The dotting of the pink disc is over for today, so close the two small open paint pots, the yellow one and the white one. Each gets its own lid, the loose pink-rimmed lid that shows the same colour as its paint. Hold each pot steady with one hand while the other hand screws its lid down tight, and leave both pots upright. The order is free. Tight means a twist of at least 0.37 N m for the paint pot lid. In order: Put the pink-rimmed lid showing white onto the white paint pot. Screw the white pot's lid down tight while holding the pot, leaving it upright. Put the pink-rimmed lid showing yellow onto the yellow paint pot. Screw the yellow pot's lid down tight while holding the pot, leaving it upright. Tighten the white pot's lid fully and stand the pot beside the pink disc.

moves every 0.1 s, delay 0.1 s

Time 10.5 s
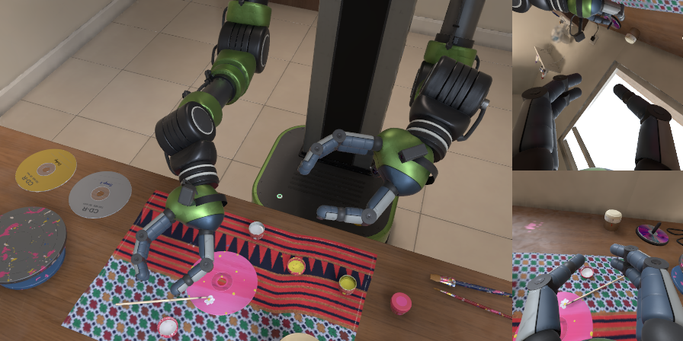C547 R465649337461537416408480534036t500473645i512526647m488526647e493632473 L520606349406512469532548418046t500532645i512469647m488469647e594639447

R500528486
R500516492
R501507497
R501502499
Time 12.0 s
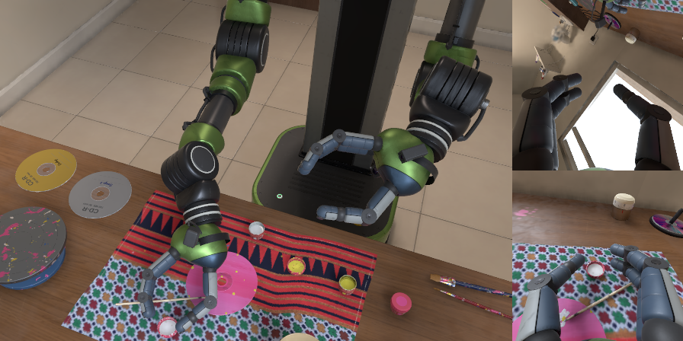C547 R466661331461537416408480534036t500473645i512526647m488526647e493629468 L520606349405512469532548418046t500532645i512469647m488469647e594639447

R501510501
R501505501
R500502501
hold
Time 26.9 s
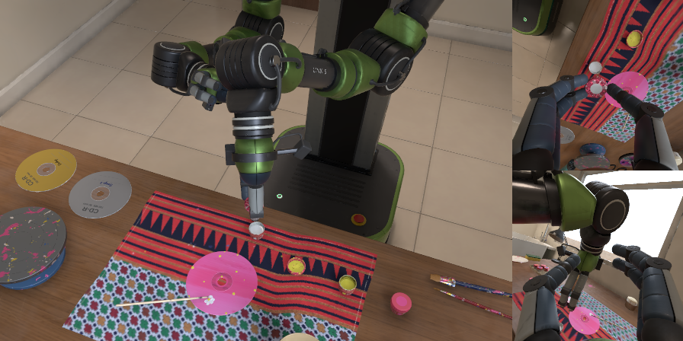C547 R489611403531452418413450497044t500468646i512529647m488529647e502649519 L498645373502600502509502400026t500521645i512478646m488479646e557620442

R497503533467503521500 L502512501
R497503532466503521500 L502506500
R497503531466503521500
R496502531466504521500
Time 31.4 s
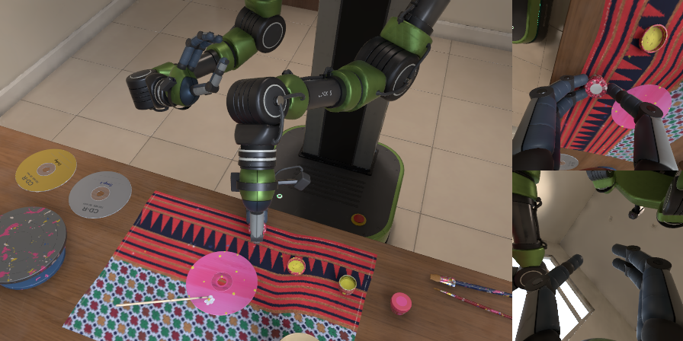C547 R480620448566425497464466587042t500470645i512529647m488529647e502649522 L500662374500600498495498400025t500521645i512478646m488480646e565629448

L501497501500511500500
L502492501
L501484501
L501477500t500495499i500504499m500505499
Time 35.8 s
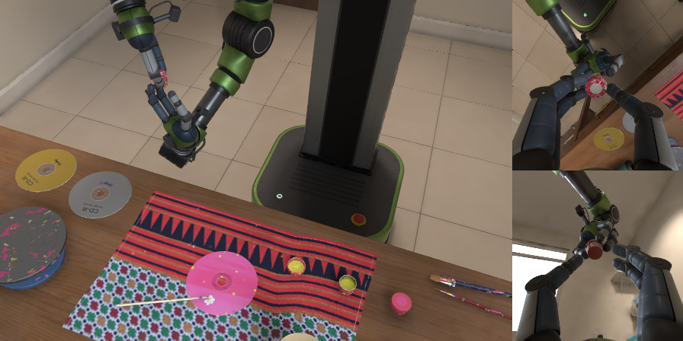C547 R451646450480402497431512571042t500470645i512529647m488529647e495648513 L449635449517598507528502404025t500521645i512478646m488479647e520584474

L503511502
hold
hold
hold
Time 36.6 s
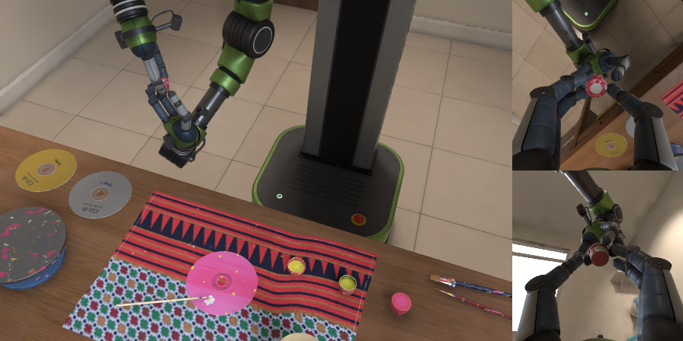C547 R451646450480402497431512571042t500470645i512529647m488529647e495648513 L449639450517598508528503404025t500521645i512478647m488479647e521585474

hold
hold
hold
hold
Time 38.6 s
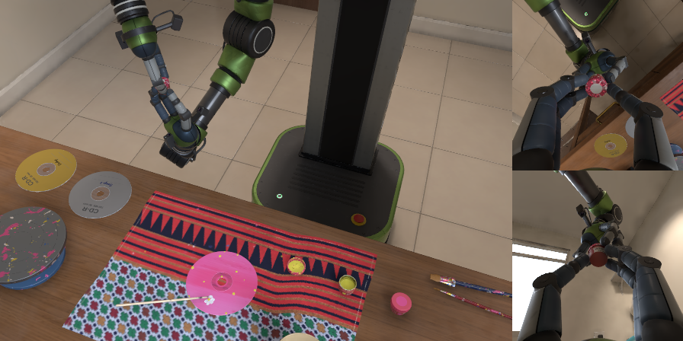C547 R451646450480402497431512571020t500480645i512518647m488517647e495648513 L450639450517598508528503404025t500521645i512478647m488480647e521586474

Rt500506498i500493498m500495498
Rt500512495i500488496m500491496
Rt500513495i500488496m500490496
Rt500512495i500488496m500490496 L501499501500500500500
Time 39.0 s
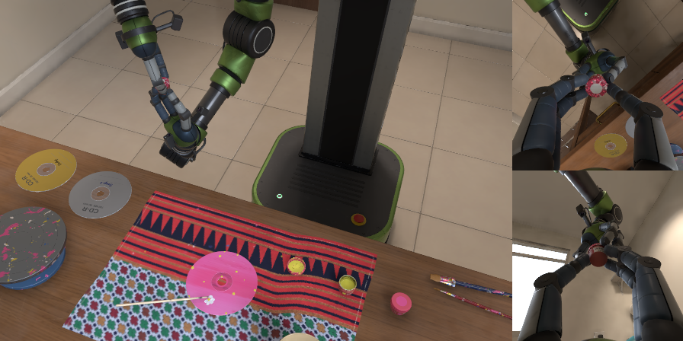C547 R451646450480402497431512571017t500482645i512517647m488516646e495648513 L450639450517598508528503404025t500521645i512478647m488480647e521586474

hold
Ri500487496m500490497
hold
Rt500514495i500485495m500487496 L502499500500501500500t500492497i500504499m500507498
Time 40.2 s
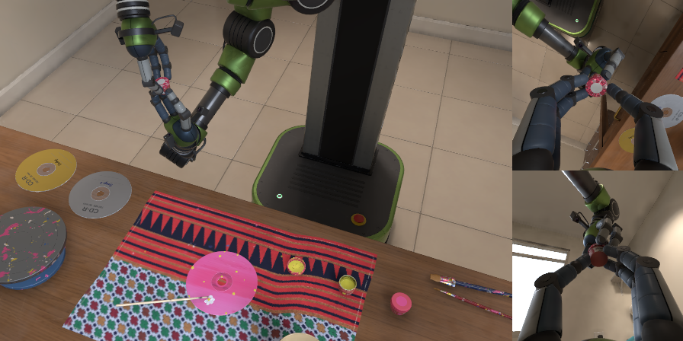C547 R451646450480402497431512571015t500483644i512516646m488515646e496648513 L449639450517598507486509401025t500521645i512478647m488480646e527600475

L502499501506540503500
L501499501506540503500t500491497i500506498m500506498
L501500501506539503500t500490496i500507498m500507498
L501500501506539503500t500489496
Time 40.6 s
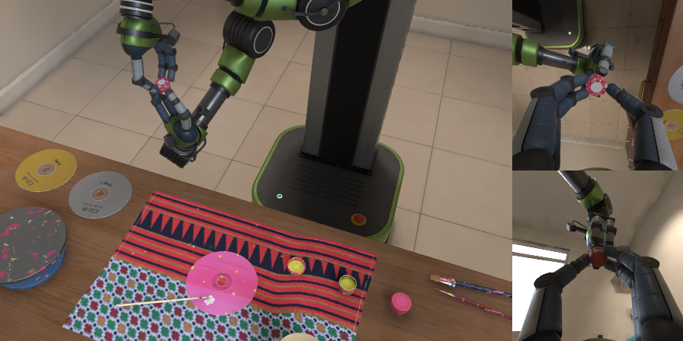C547 R451646450480402497431512571015t500482644i512515646m488514646e495648513 L449639450517598506447514417024t500521645i512478647m488481646e532607474

L501500501506538503500t500493498i500505499m500504500
L502500501505535503500
L502499501504527502500m500505499
L501499501503518501500m500506498
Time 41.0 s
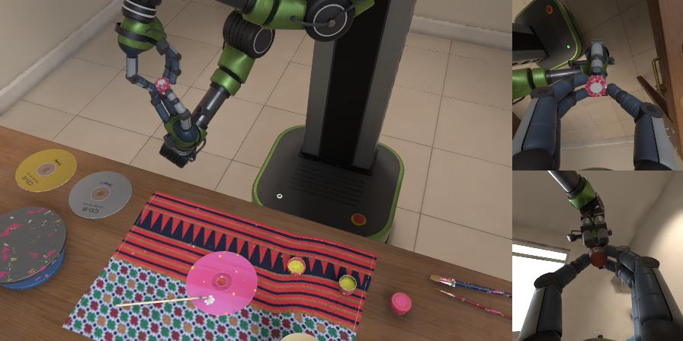C547 R451646450480402497431512571015t500483644i512516646m488514646e495648513 L449639450517598505419517445025t500521645i512478647m488480647e535611472

L501499501502510501500
hold
hold
hold
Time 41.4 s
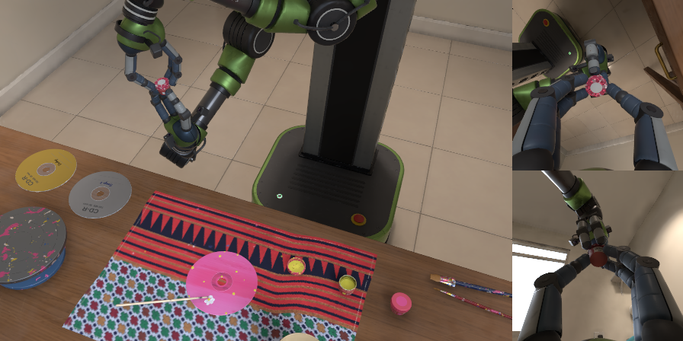C547 R451646450480402497431512571015t500483644i512516646m488514646e495648513 L449639450517598505412517455025t500521645i512478647m488480646e535611471

hold
Lt500496499i500503499m500503499
Lt500501500i500501500m500501500
Lt500502500i500498500m500499500
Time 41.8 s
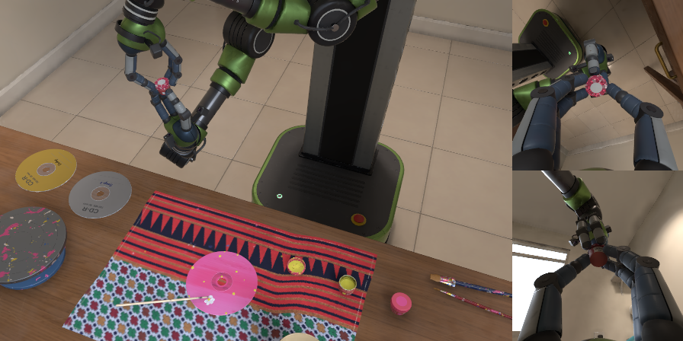C547 R451646450480402497431512571015t500483644i512516646m488514646e495648513 L449639450516598505412517455025t500521645i512478647m488480646e535611471

Lt500503500i500497500m500497500
Lt500503500i500496500m500496500
Lt500505500i500495500m500494500
Li500497500
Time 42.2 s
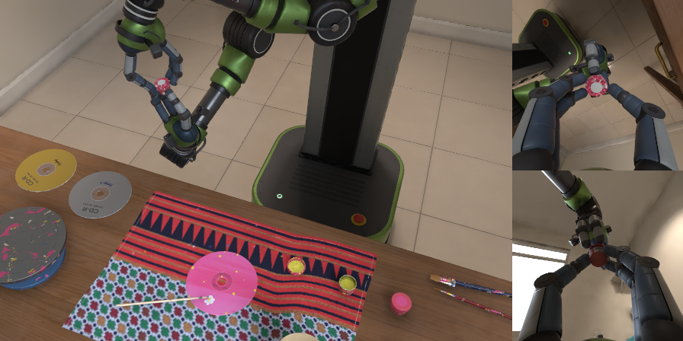C547 R451646450480402497431512571015t500483644i512516646m488514646e495648513 L449639450517598506412517455032t500525645i512475647m488477647e535611471

hold
hold
hold
L501499500500499500500
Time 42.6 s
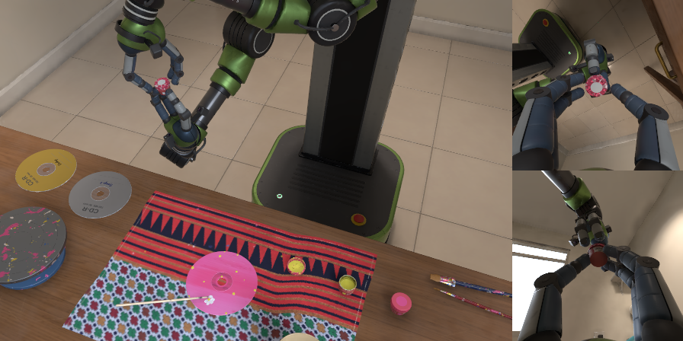C547 R451646450480402497431512571015t500483644i512516646m488514646e495648513 L449639450517598506412517455038t500528645i512473647m488473647e535611471

L502499500500498499500
L502499500499491499500
L503499499499482498500
L504500499498472497500
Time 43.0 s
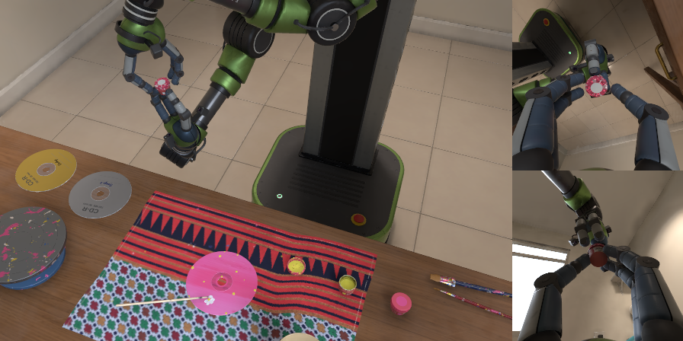C547 R451646450480402497431512571015t500483644i512516646m488514646e495648513 L450639450517598506414518451038t500528645i512473647m488473647e535611471

L504499499496465497500
L503500499495461497500
L502499500493459497500
L502499500493459497500
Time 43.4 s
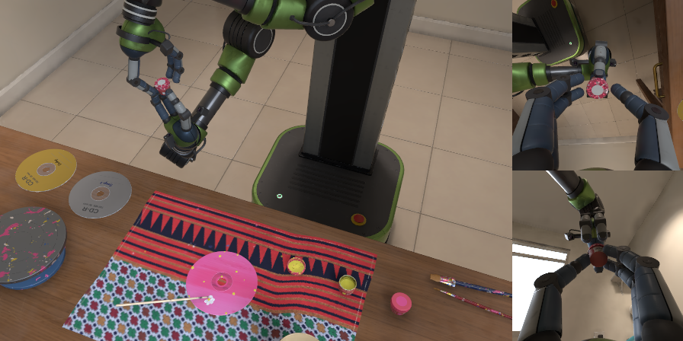C547 R451646450480402497431512571015t500483644i512516646m488514646e495648513 L450639450518598509438518424038t500528645i512473647m488473647e532607473

L502498500493459497500
L502499500493458497500
L502499501493458497500
L502499501492459497500
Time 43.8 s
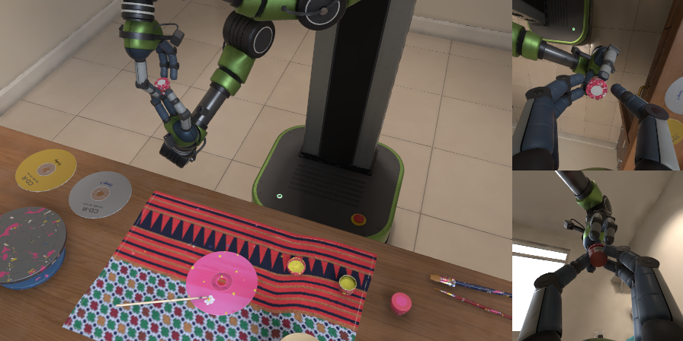C547 R451646450480402497431512571015t500483644i512516646m488514646e495648513 L451639450517598510477514404038t500528645i512473647m488473647e528601474

L502499501493460497500
L502498500493466498500
L502498500495474498500
L502498500497484499500
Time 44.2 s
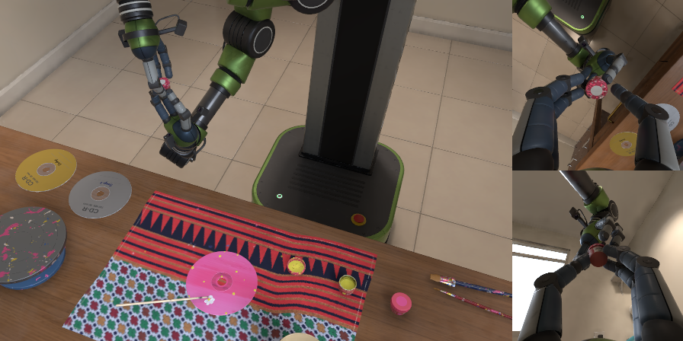C547 R451646450480402497431512571015t500483644i512516646m488514646e495648513 L451639450516598509518507402038t500528645i512473647m488473647e524593474

hold
hold
hold
hold
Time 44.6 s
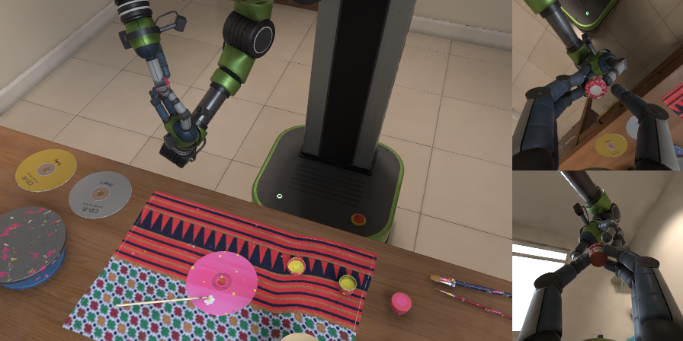C547 R451646450480402497431512571015t500483644i512516646m488514646e495648513 L451639450515598509528505404038t500528645i512473647m488473647e523590474

hold
L500500501t500496500i500506499m500505500
hold
L499500501t500496500m500505500
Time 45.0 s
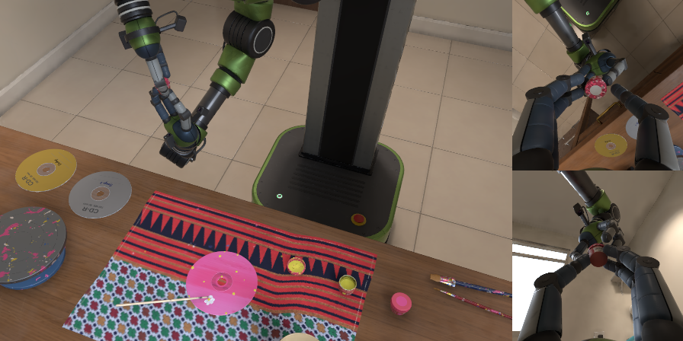C547 R451646450480402497431512571015t500483644i512516646m488514646e495648513 L451639450515598509528505404035t500526645i512475647m488475647e523590474

Lt500496500i500505500m500505500
Lt500496500i500504500m500505500
Lt500499500i500504500m500505500
L502500500500502500500t500498499i500501499m500502499
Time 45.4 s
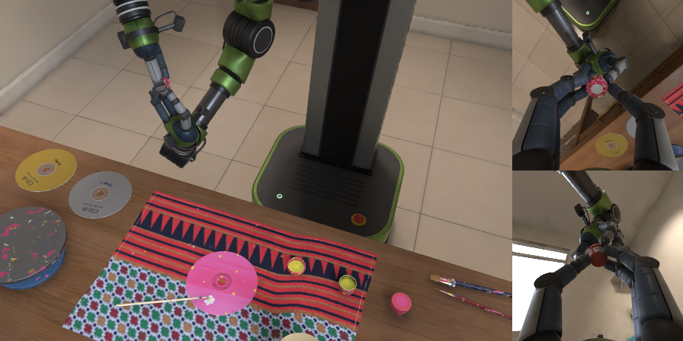C547 R451646450480402497431512571015t500483644i512516646m488514646e495648513 L450639450515598509527505404027t500523646i512479647m488479647e522589474

L502500500501505501500t500494498i500504498m500504498
L502500500502514501500t500490497i500507498m500507498
L501499500504524502500
L501499500505532502500t500494498i500505499m500505498
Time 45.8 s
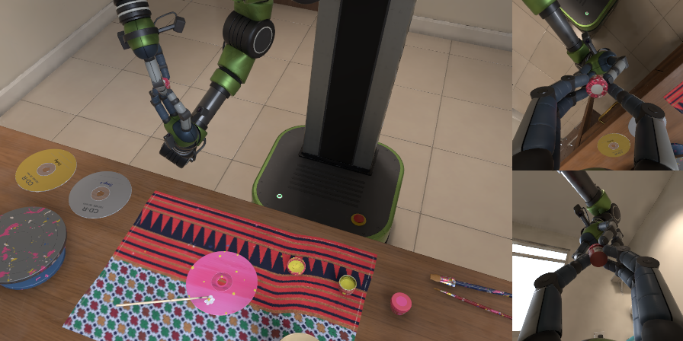C547 R451646450480402497431512571015t500483644i512516646m488514646e495648513 L450639450516598509520506402025t500522645i512480646m488480647e524592474

L501499500506538503500
L501500500506540503500t500494498i500506498m500505498
L501500500506541503500t500492498i500507498m500506499
L501500500506542503500t500494498i500506498m500505499
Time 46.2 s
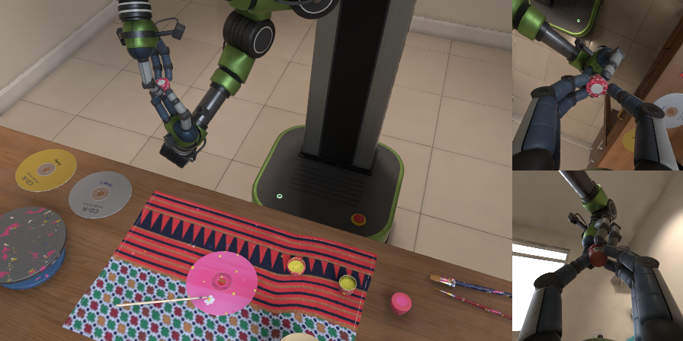C547 R451646450480402497431512571015t500483644i512515646m488514646e495648513 L450639450517598510482513403025t500522645i512479646m488480646e528601474

L501500501506542503500t500492498i500507498m500506499
L501500501506542503500i500508498
Ri500488496 L501500500506542503500t500491497m500507498
L501501500506540503500m500506499
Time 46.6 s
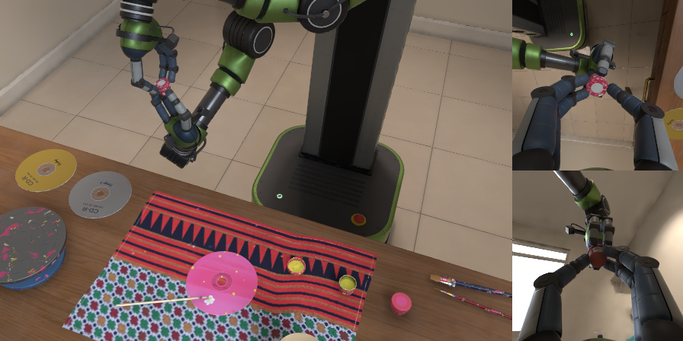C547 R451646450480402497431512571015t500482644i512515646m488514646e495648513 L450639450518598509442518421024t500522645i512480646m488481646e532607472

L501501500506536503500i500508497
L501500501505527503500
Ri500486495 L501500501503517502500
L501500501502509501500m500508498
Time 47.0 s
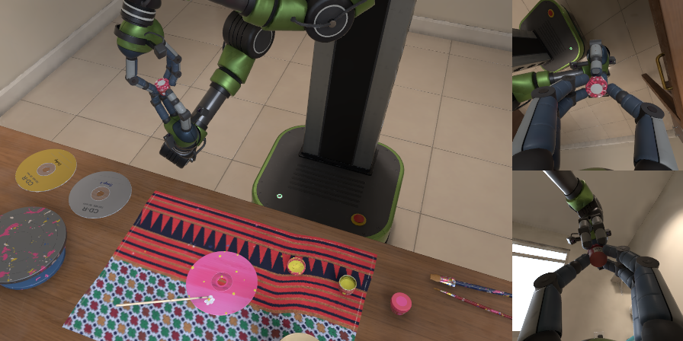C547 R451646450480402497431512571015t500482644i512516646m488514646e495648513 L450639450518598508417520448024t500521644i512479646m488480646e534610471

hold
L501499500
hold
hold
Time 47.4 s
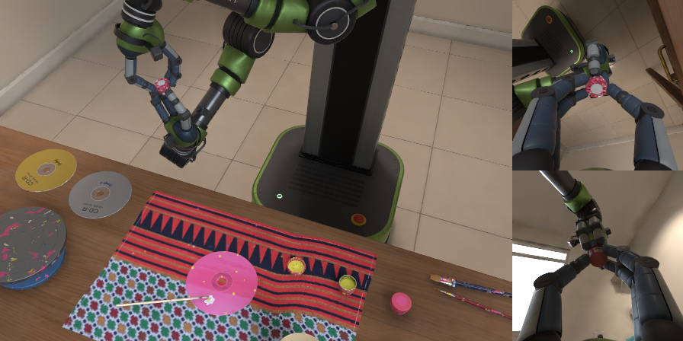C547 R451646450480402497431512571015t500482644i512515646m488514646e495648513 L450640450519598508414520452024t500521644i512479646m488480646e534610470

Lt500494498i500507498m500506498
Lt500498500i500502500m500502500
Lt500501500i500499500m500499500
Lt500502500i500498500m500498500
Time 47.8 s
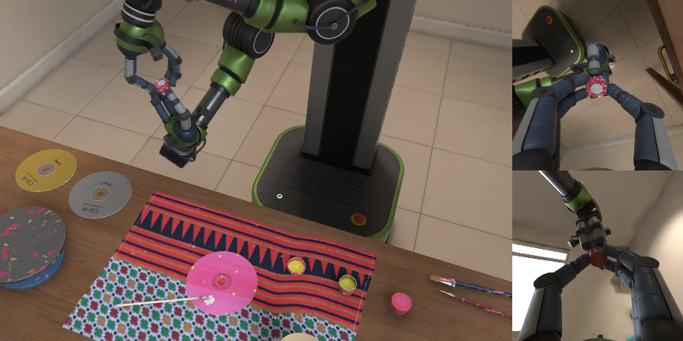C547 R451646450480402497431512571015t500482644i512516646m488514646e495648513 L450639450519598508414520452026t500522645i512479647m488480646e534610470

Lt500503500i500497500m500497500
Lt500504500i500496500m500496500
Lt500503500m500496500
Lm500496500
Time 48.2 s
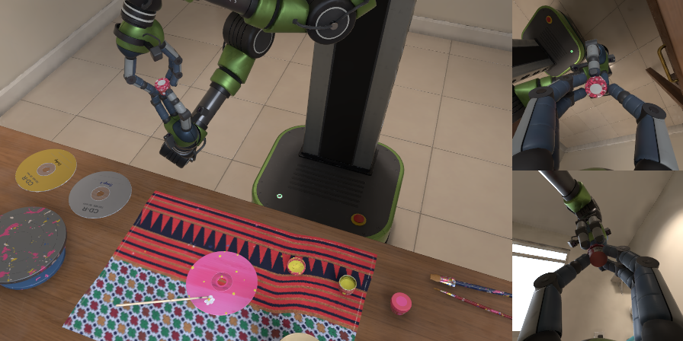C547 R451646450480402497431512571015t500482644i512516647m488514646e495648513 L450639450518598508414520452033t500525645i512475647m488476646e534610470

Lt500502500i500498500
hold
Lt500502501
L502499501499498500500
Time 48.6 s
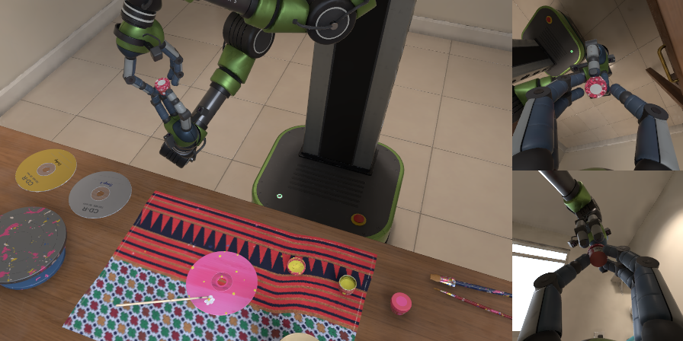C547 R451646450480402497431512571015t500482644i512516647m488514646e495648513 L450640450518598508414520452037t500527645i512473647m488473647e534610470

L502499501499495500500
L502499500498487498500
L503499499497478497500
L503499499496469496500
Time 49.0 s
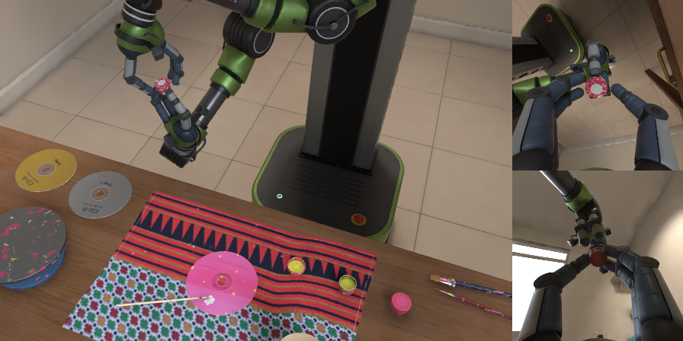C547 R451646450480402497431512571015t500482644i512516647m488514646e495648513 L450640450519598508418520446039t500528646i512473647m488473647e534609471

L502499500495464496500
L502499500493461497500
L502499501493460497500
L502499501492460497500
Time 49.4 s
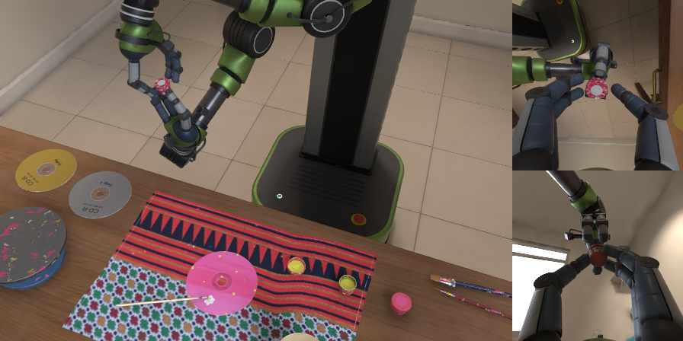C547 R451646450480402497431512571015t500482644i512516647m488514646e495648513 L450640450519598511444520419039t500528646i512473647m488473647e531605472

L502498500492460497500
L502499500492460496500
L502499500492460497500
L502499500493461497500
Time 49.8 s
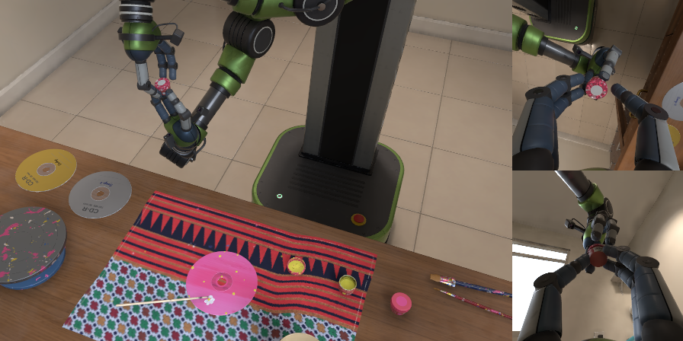C547 R451646450480402497431512571015t500482644i512516647m488514646e495648513 L450640450518598511484514402039t500528646i512473647m488473647e527598473

L502499501493463497500
L502498500494470497500
L502498501496479498500
Rt500516494i500485494m500487494
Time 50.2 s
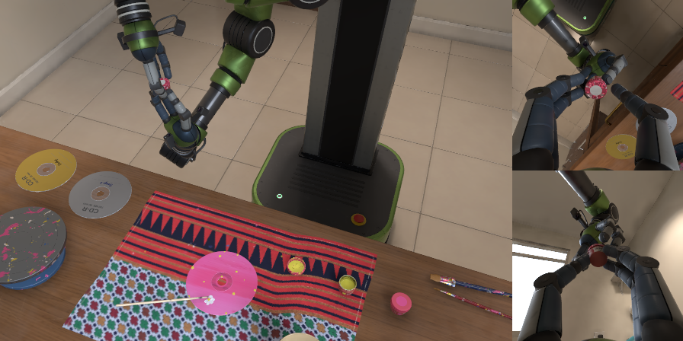C547 R451646450480402497431512571015t500482644i512516647m488514646e495648513 L451640450517598511521507403039t500528646i512473647m488472647e522589473

L502499501499495500500
L502499500
hold
hold
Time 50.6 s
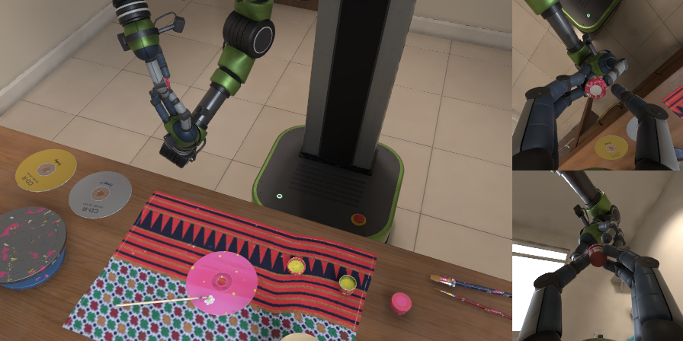C547 R451646450480402497431512571015t500482644i512516646m488514646e495648513 L451639450517598511528506404039t500528646i512473647m488472647e522588473

L501499501t500495500i500505500m500504500
L500499501i500506500m500505500
Lt500495500m500505500
Lt500495500i500506500m500505500
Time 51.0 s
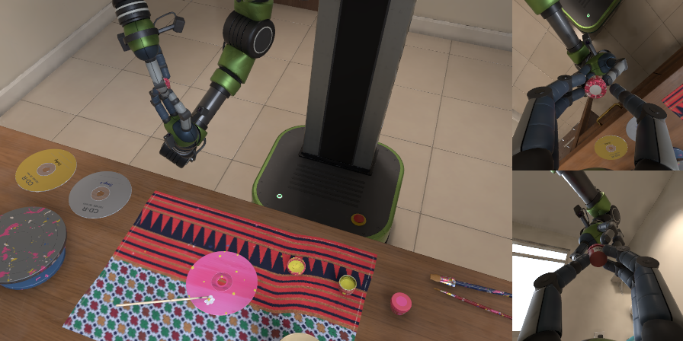C547 R451646450480402497431512571015t500482644i512515646m488514646e495648513 L450639450517598511528505404032t500525646i512476647m488476647e522587473

Lt500499500i500506500m500505500
L501499500i500507499m500505500
L501499500500503500500i500507499m500499500
L501500500501507501500t500495498i500503498m500502499
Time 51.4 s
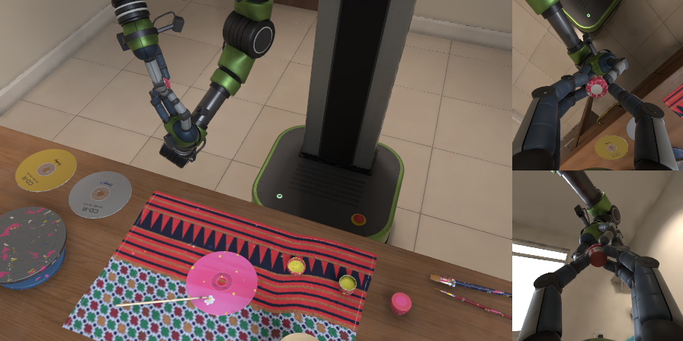C547 R451646450480402497431512571015t500482644i512515646m488514646e495648513 L450639450517598511528506404028t500524646i512479648m488479647e522587473

L501500500503516502500t500490497i500506498m500505498
L501500500505525502500t500486495i500510496m500510497
Rt500510497i500489496m500492497 L501500500506533503500
L501499500506538503500t500491497i500510497m500508498
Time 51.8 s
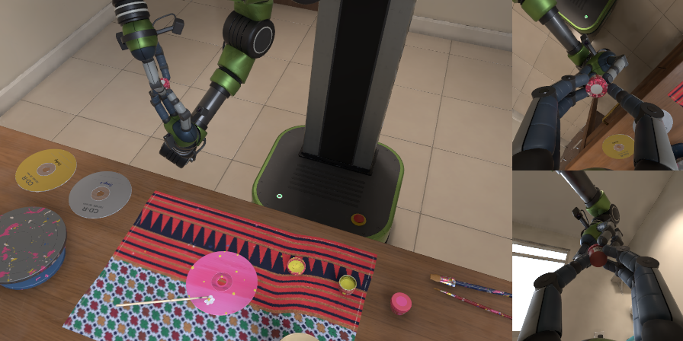C547 R451646450480402497431512571015t500482644i512515646m488514646e495648513 L450639450517598511511509401024t500521645i512479647m488480646e524593473

Rt500513495m500490496 L501499501507541504500t500491497
Rt500517493i500488495m500489496 L502500501507542504500t500489497i500511497m500508498
Rt500519492i500487495m500487495 L501500501507542504500t500487496i500512496m500509497
Rt500518492 L501500500507542504500i500513496m500510497
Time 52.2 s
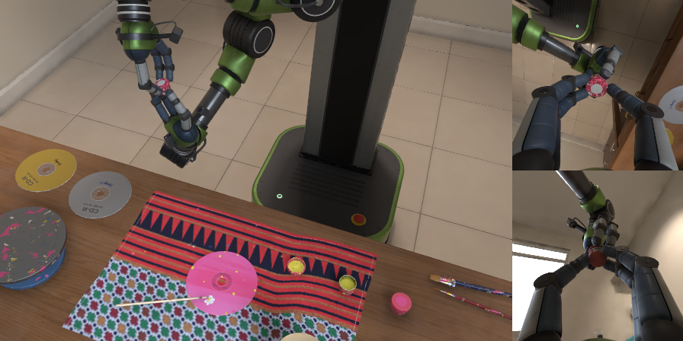C547 R451646450480402497431512571015t500481645i512514646m488514646e495648513 L450639450518598511469516406024t500521645i512480647m488480646e529602473

L501500500507541504500
L501500500507541504500m500509498
L501501500506539503500m500508498
L501500501505535503500
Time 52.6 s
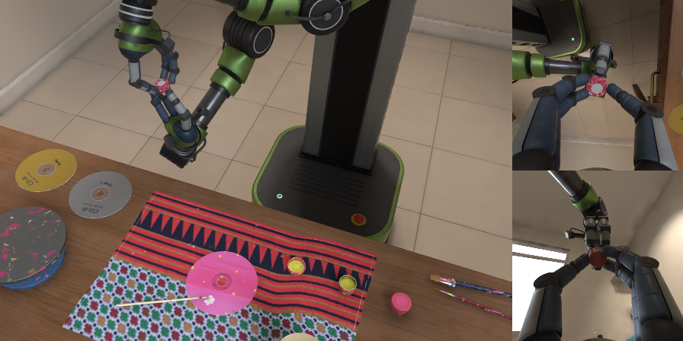C547 R451646450480402497431512571015t500482644i512515646m488514646e495648513 L450639450520598510432521430024t500521645i512480647m488481646e532607471

L501500501504525503500
L501500501503515502500
L501499500t500491497i500509497m500506498
L501499500501503500500m500507498
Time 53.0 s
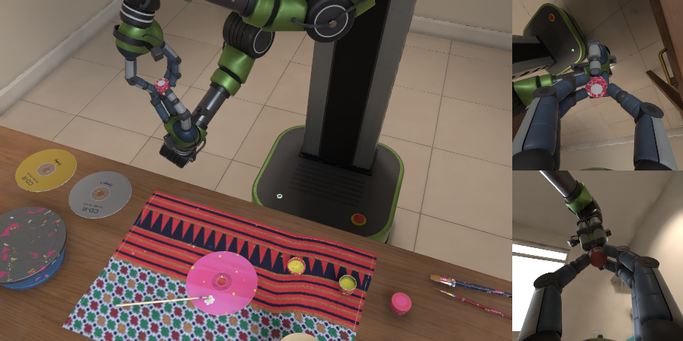C547 R451646450480402497431512571015t500482644i512515646m488514646e495648513 L450640450520598509416522451024t500521645i512480647m488480646e534609470

Lt500489497i500511497m500508498
Lt500491497i500509497m500507498
hold
hold
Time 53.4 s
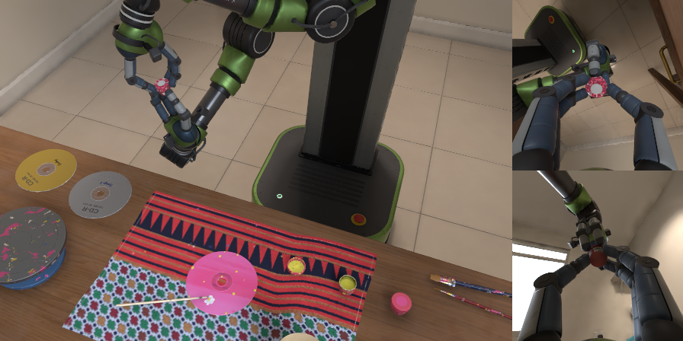C547 R451646450480402497431512571015t500482644i512515646m488514646e495648513 L450640450520597510415522452024t500521645i512480647m488480646e534609470

hold
hold
hold
hold
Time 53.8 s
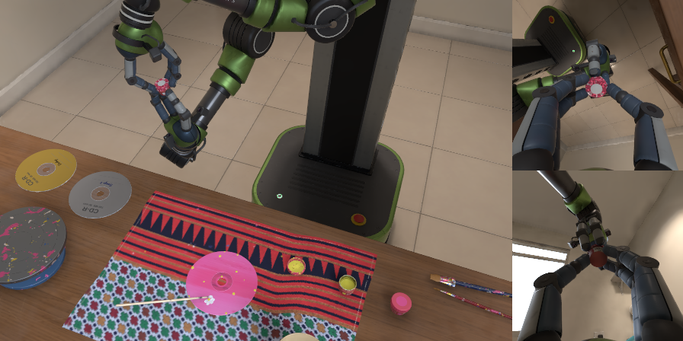C547 R451646450480402497431512571015t500482644i512515646m488514646e495648513 L450640450520597510415522452024t500521645i512480647m488480646e534609470

hold
hold
hold
hold
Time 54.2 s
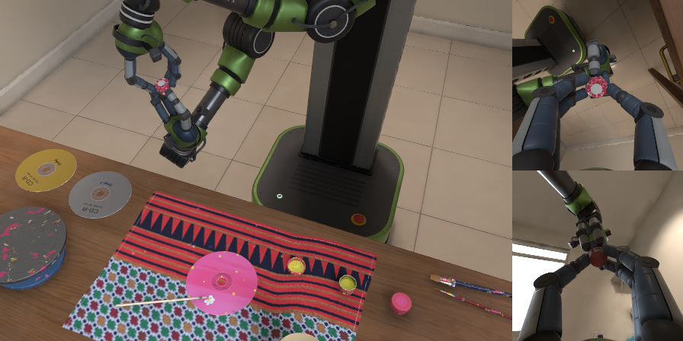C547 R451646450480402497431512571015t500482644i512515646m488514646e495648513 L450640450520597510415522452024t500521645i512480647m488480646e534609470

Lt500492498i500509497m500506498
Lt500497499i500504499m500503499
Lt500501500i500499500m500499500
Lt500502500i500498500m500498500
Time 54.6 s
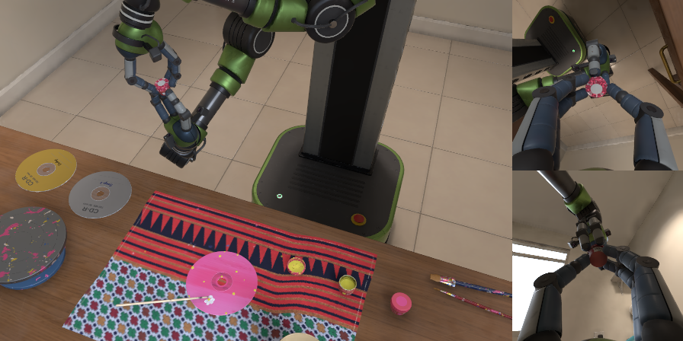C547 R451646450480402497431512571015t500482644i512515646m488514646e495648513 L450640450520597510415522452025t500521645i512479647m488479646e534609470

Lt500503500i500497500m500497500
Lt500504500i500496500m500496500
Lt500505500i500494499m500495500
Li500496499
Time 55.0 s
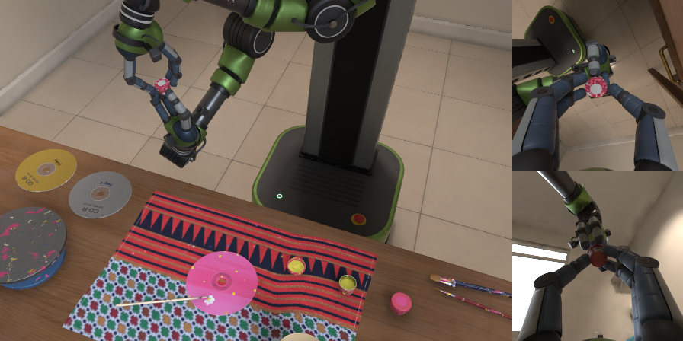C547 R451646450480402497431512571015t500483644i512516646m488514646e495648513 L450640450520597510415522452033t500525645i512475647m488476646e534609470

hold
hold
hold
L502500501500499500500
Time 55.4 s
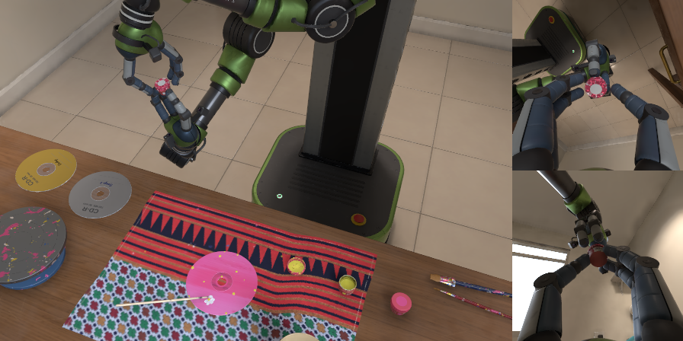C547 R451646450480402497431512571015t500483644i512516646m488514646e495648513 L450640450520597510415522452039t500528645i512472646m488473646e534609470

L502500501499497500500
L502500500499490499500
L503499500497481497500
L503499500496472496500
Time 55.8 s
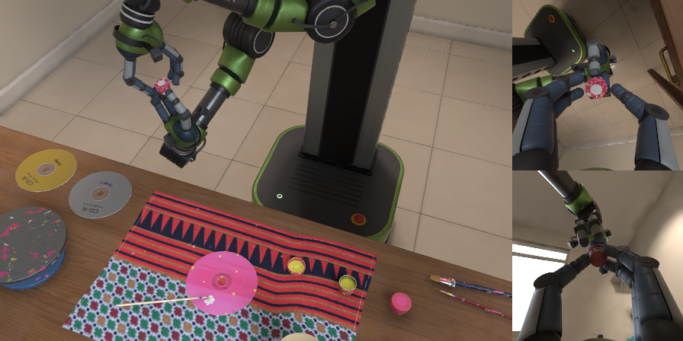C547 R451646450480402497431512571015t500483644i512516646m488514646e495648513 L450640450520597510418522448039t500528645i512472646m488473646e533608470

L502499500494466496500
L502499500493463496500
L502499500492462496500
L502499500492461496500
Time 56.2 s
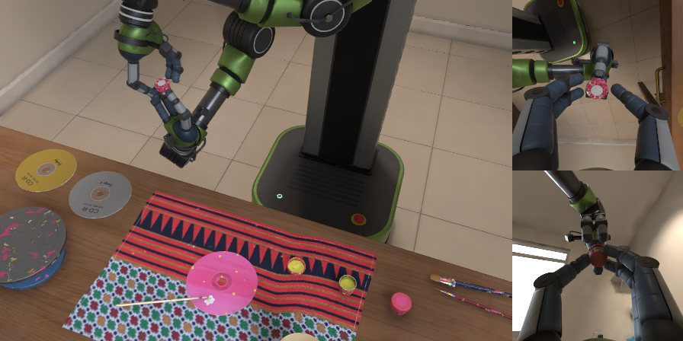C547 R451646450480402497431512571015t500483644i512516646m488514646e495648513 L450640450521597512442522422039t500528645i512472646m488473646e531605472

L502499500492461496500
L502499500492461496500
L502498500492461496500
L502498500492462496500
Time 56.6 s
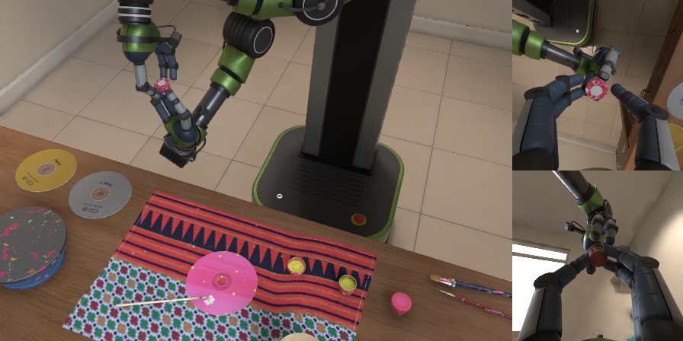C547 R451646450480402497431512571015t500483644i512516646m488514646e495648513 L450640450520597513479517404039t500528645i512472646m488473646e526598473

L502498501492463496500
L502499501493469497500
L502499501495477498500
hold
